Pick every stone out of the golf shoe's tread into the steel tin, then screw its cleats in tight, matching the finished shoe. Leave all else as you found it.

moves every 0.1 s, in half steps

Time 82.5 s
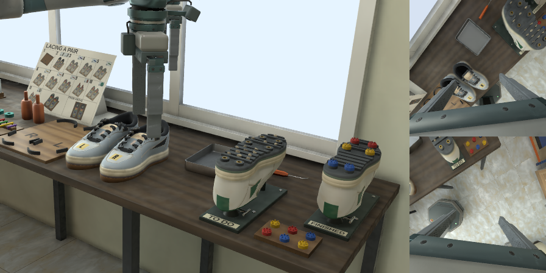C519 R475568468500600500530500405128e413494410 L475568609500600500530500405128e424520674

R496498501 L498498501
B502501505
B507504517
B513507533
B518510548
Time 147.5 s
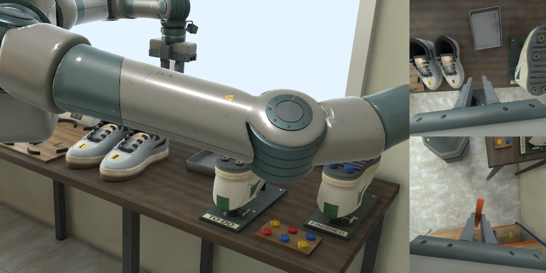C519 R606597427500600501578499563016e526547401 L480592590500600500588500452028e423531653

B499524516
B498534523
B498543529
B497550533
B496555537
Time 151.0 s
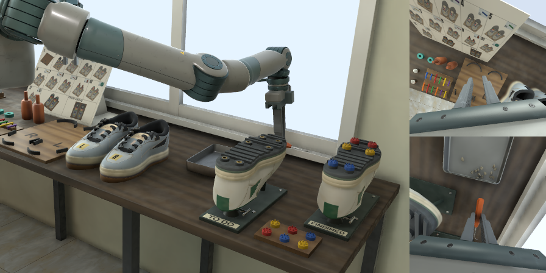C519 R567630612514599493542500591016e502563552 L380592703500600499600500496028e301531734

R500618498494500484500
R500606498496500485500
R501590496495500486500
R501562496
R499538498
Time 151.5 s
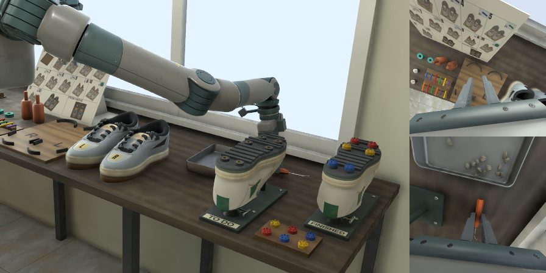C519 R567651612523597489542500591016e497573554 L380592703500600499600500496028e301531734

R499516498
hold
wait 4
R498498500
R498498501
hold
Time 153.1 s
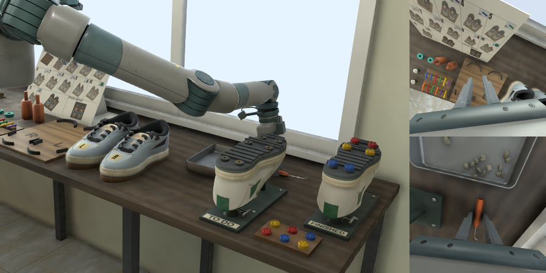C519 R567653612523597489542500591031e497574555 L380592703500600499600500496028e301531734

R499482498
R499462498
R498430500502500500500
R497400497501502502500
R497378497503502505500
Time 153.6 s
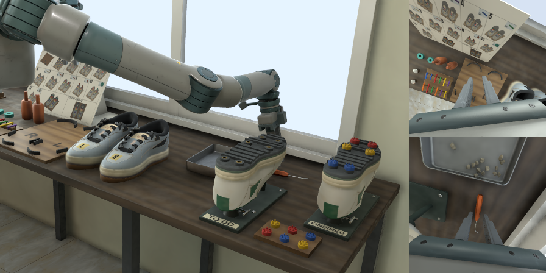C519 R567642612523597490542500591031e499570552 L380592703500600499600500496028e301531734

R495368495502502507500
R494366484502502507500e518450484
R491370469502504507500
R485382441504504507500
R481400417504504507500
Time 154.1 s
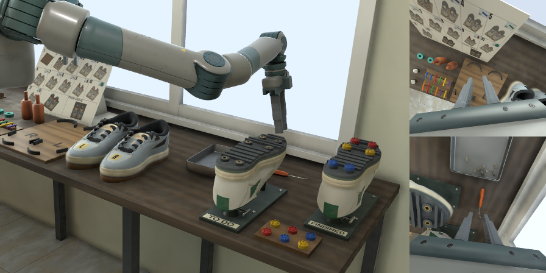C519 R566613607519598492544499590031e504559544 L380592703500600499600500496028e301531734

R476428393504502509500
R474452378502502509500
R472476368502502507500e493486377
R471490363502502507500e485480367
R469498363502502507500
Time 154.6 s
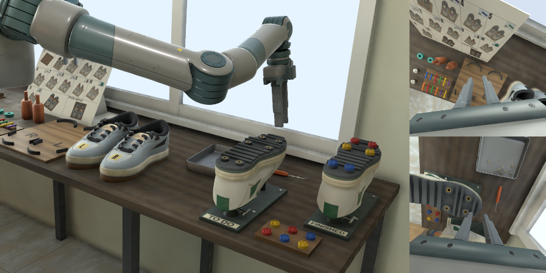C519 R560602581515599494546498589031e503555516 L380592703500600499600500496028e301530734

R469502363502502507500
R469502365502502507500
R469502365502502507500
R469500365502502507500
R471500365502502507500
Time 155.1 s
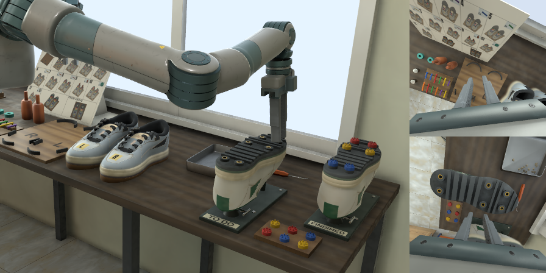C519 R554603550510599496547499588031e494550487 L380592703500600499600500496028e301531734

R470506367502502507500
R470518369502502507500
R472542378502504507500
R474566393502504507500
R479592417502502507500
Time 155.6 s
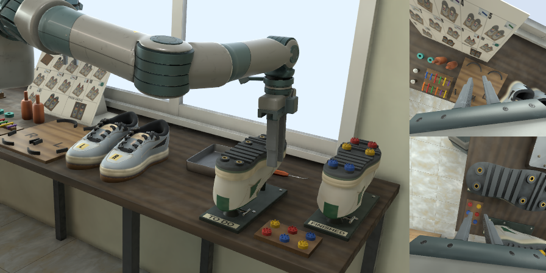C519 R548610522505600498549499587031e481539466 L380592703500600500600500496028e301531734

R485610441502502507500
R490618467502502507500
R494616484503502505500
R495592495501502502500
R496562499
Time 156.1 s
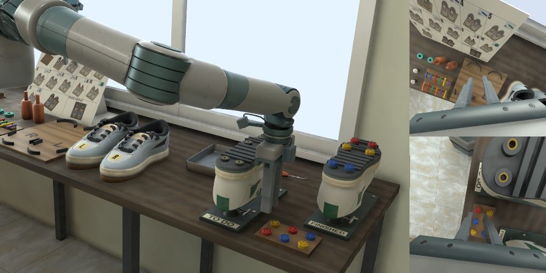C519 R546633514500600500550500587031e480543465 L380592703500600499600500496028e301531734

R496530501500500500500
hold
R498500500
hold
hold
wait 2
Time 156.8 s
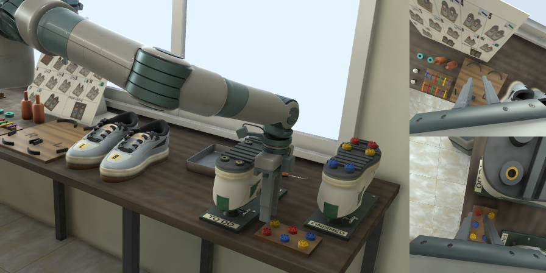C519 R546639514500600500550500586031e480545466 L380592703500600500600500496028e301531734

R498496501
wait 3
R498508501
R498522501
R498538501
R500548502
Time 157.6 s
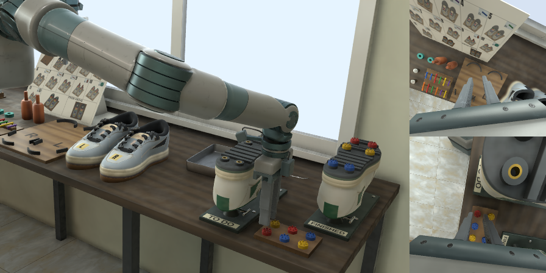C519 R546643514500600500550500586031e481547467 L380592703500600500600500496028e301531734

R500544502
R500534502
R498518501
hold
R498500500
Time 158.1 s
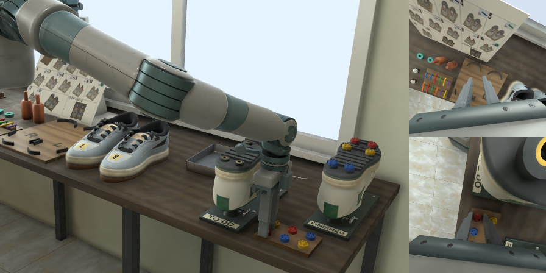C519 R546650515500600500550500586031e481551469 L380592703500600500600500496028e301531734

hold
hold
R498498500500500500469
hold
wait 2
R498488500
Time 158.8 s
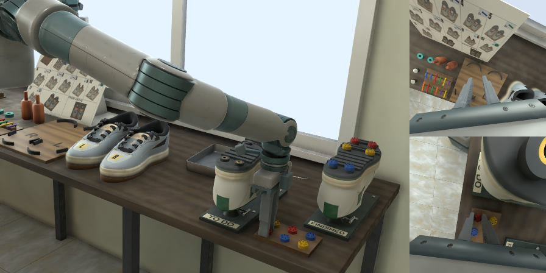C519 R546650514500600500550500586022e481551469 L380592703500600500600500496028e301531734

R498476500
R498450500500484500500
R498422500500456500500
R498398501500426500500
R498386501500402500500
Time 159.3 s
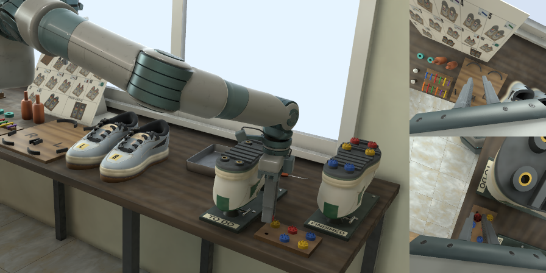C519 R546638515500600500529500596022e480545466 L380592703500600500600500496028e301531734

R498384501500388500500
R498386501500384502500
R496394509500382502500
R498400516500382502500
R498410526500380500500
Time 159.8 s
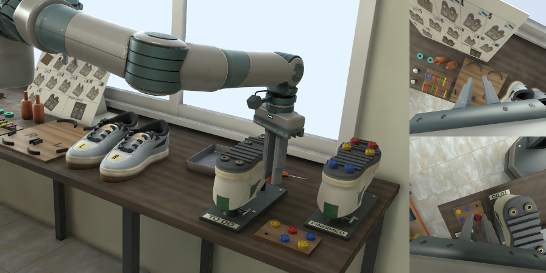C519 R546613516500600500442500582022e479538464 L380592703500600500600500496028e301531734

R498420534500380500500
R499432545500382500500
R499442553500382500500
R499450564500382500500
R499460572500380500500
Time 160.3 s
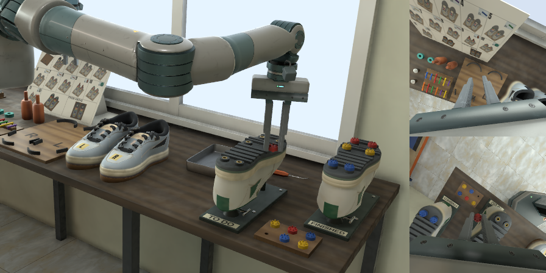C519 R546598527500600500400500501022e484540469 L380592703500600500600500496028e301531734

R499470580498380500500
R499478588498382500500
R499486597500382500500e545526577
R498492602500382502500e544520581
R499496605500382500500e543516585
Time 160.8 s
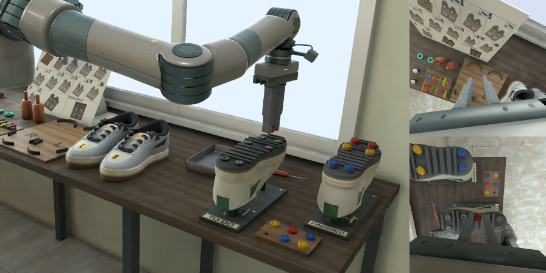C519 R547594545500600500433500426022e493546484 L380592703500600500600500496028e301531734

R499498607500382498500e541510586
R501498605500382498500e538500583
R499498605500380500500e535498587
R500502601500384500500e532488582
R499508590500388500500e526484572
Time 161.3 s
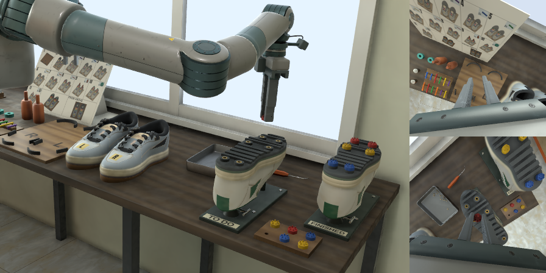C519 R547594571499600499529500404022e501546503 L380592703500600500600500496028e301531734

R500514570500406498500e517492556
R498518543502430499500
R497516520502458499500
R499510504
R498502500500494500500
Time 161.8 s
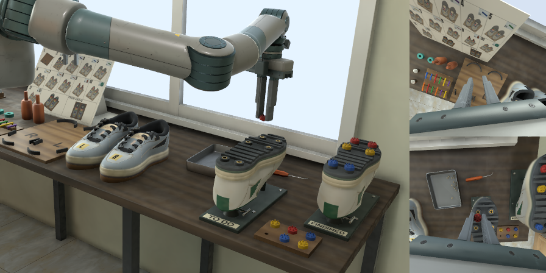C519 R547598581500600500572500430022e503546510 L380592703500600500600500496028e301530734

hold
R498498500
hold
R499504498500498500500
R499516498500496500500
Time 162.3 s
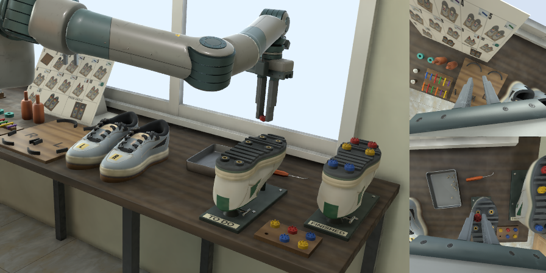C519 R547598581500600500572500431022e503546510 L380592703500600499600500496028e301530734

R499534496500494500500
R499552496502492500500
R499554498502492500500
R499542498
R499522498500522498500
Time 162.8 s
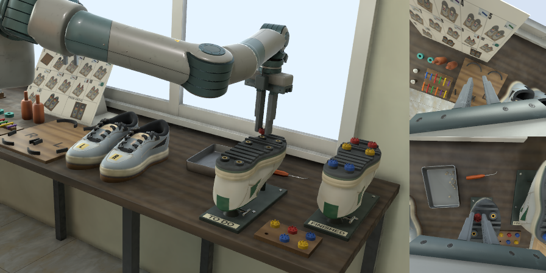C519 R547608581499600500576500435022e503550509 L380592703500600499600500496028e301530734

R499510498500568498500
R499502498500606500500
R499500498500626500500
R499500498500630500500
R499500498500632500500
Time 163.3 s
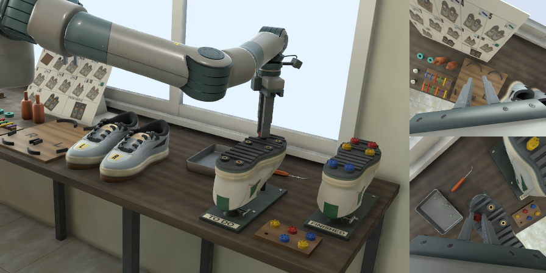C519 R548610581500600500511500401023e502552509 L380592703500600500600500496028e301530734

R499500498502630500500
R499500498502630500500
R497500497500630500500
R497500497500632500500
R496500499500632500500
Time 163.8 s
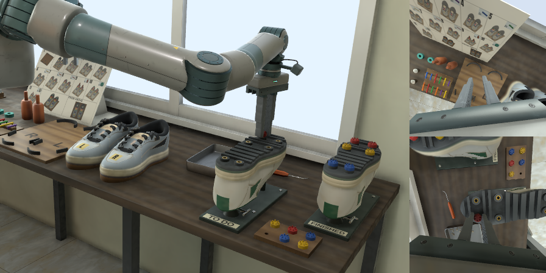C519 R547610580500600500420500440023e502554509 L380592703500600499600500496028e301530734

R496500499500630500500
R496500499500630500500
R498500500500630500500
R498500500500630500500
R498500500500630500500
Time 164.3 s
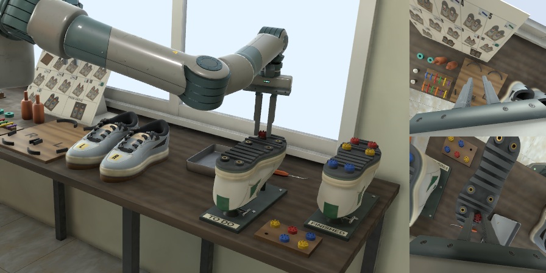C519 R547610580500600500407500537023e501557510 L380592703500600500600500496028e301530734

R498500500500632498500
R498500500500632498500
R498500500500630500500
R500500500500630500500
R500500500500630500500e496528517
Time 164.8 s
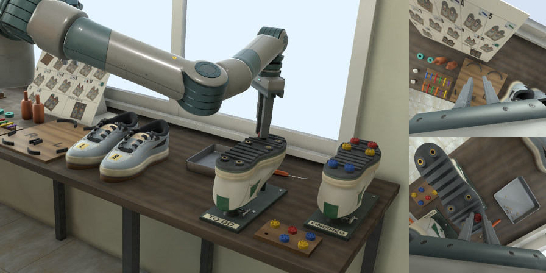C519 R547610581500600500485500599023e500560511 L380592703500600499600500496028e301530734

R500500500500632500500
R500500500498632500500
R500500500498630500500
R500500500498630500500
R500500500500630500500
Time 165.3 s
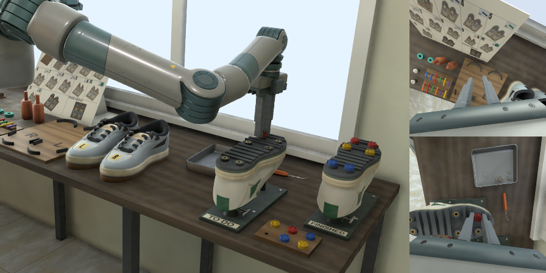C519 R547610581500600500577500564023e499566514 L380592703500600499600500496028e301531734

R500500498500632500500
R500500498500630500500
R500500498500606500500
R500500498500562500500
hold
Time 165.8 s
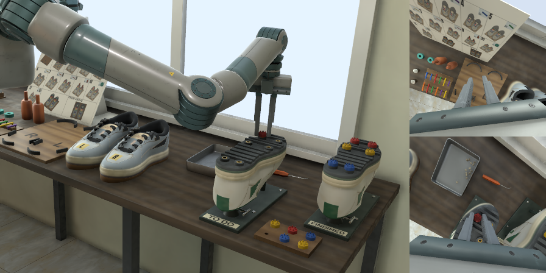C519 R547610581500600500598500482023e498570517 L380592703500600499600500496028e301531734

hold
hold
R499498498500456500510e512462484
R499498496500410500507e518432467
R499498496500380500500e518430469
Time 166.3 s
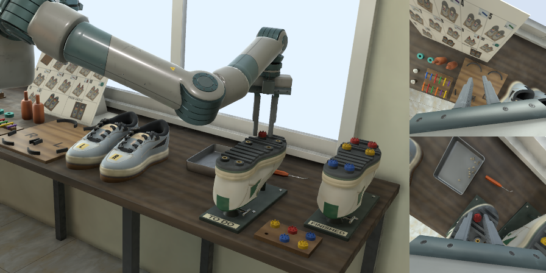C519 R547610581500600499600500504030e500564514 L380592703500600499600500496028e301531734

R497496495502372500500
R496496499502372500500
R498496500500372500500
R498498500500372500500
R499498498500372500500
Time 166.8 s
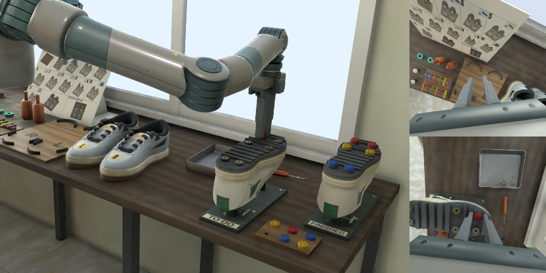C519 R547610581500600500558500581030e501557511 L380592703500600500600500496028e301531734

R499498498500372500500
R498498500500372500500
R498496500502372500500
R498498500502372500500
R499498498500372500500
